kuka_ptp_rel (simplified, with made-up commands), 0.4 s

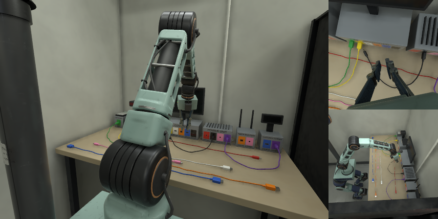R joints 5 28 12 89 -1 46 -19, 636 66 98, 29 11 -95, 40 -92 1, 19. Torso joints 263. Base. Camera -218 -155 363, 91 37 -19, 38 -92 2

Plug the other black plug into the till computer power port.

PTP_REL {A1 -4.99, A2 5.99, A3 2.67, A4 -5.61, A5 -2.32, A6 0.74, A7 -3.21}
